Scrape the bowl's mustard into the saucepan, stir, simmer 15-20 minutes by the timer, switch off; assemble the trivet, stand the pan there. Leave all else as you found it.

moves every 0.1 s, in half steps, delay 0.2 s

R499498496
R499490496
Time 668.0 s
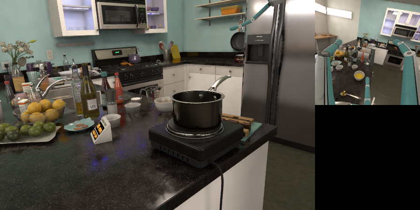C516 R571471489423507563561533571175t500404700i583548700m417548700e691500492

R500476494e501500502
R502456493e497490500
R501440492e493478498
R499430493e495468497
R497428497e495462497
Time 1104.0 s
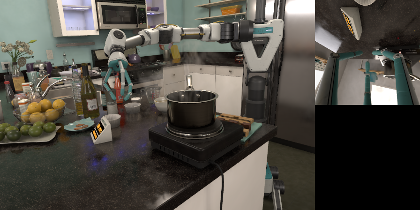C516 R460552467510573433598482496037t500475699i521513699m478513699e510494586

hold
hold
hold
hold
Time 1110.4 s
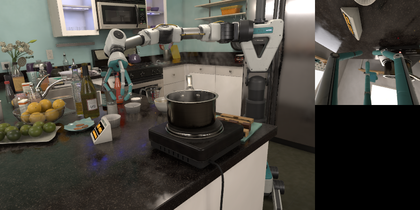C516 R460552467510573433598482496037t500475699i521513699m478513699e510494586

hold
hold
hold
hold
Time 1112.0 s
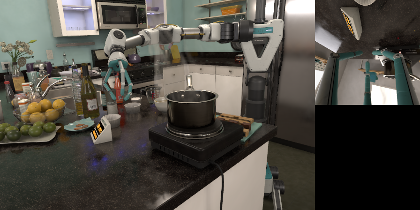C516 R460552467510573433598482496037t500475699i521513699m478513699e510494586

hold
hold
hold
hold
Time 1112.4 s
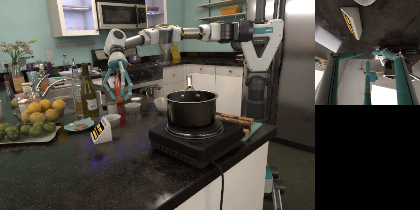C516 R460552467510573433598482496037t500475699i521513699m478513699e510494586

hold
hold
hold
hold
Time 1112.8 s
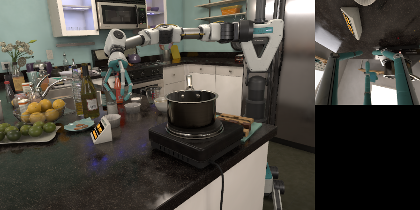C516 R460552467510573433598482496037t500475699i521513699m478513699e510494586

hold
hold
hold
hold
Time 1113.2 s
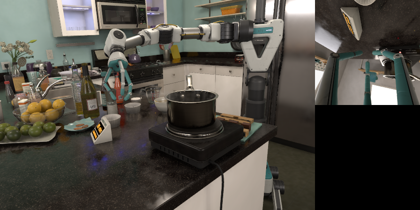C516 R460552467510573433598482496037t500475699i521513699m478513699e510494586

hold
hold
hold
hold
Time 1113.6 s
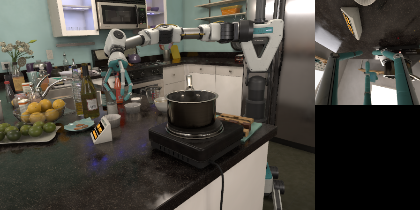C516 R460552467510573433598482496037t500475699i521513699m478513699e510494586

hold
hold
hold
hold
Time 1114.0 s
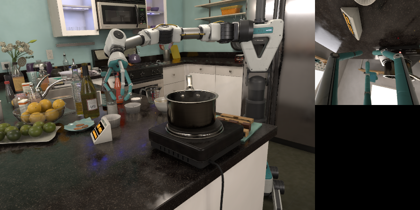C516 R460552467510573433598482496037t500475699i521513699m478513699e510494586

hold
hold
hold
hold
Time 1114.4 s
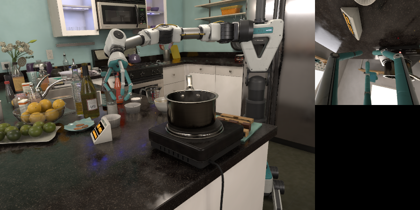C516 R460552467510573433598482496037t500475699i521513699m478513699e510494586

hold
hold
hold
hold
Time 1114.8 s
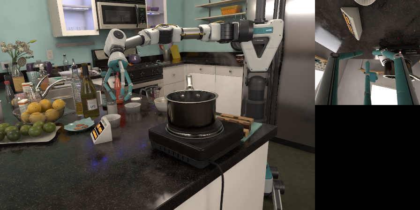C516 R460552467510573433598482496037t500475699i521513699m478513699e510494586

hold
hold
hold
hold
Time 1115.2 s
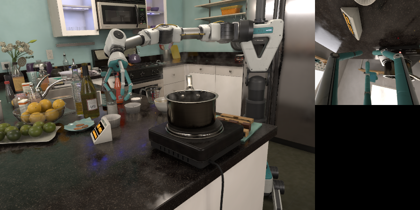C516 R460552467510573433598482496037t500475699i521513699m478513699e510494586

hold
hold
hold
hold
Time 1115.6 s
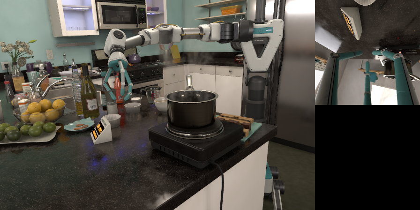C516 R460552467510573433598482496037t500475699i521513699m478513699e510494586

hold
hold
hold
hold
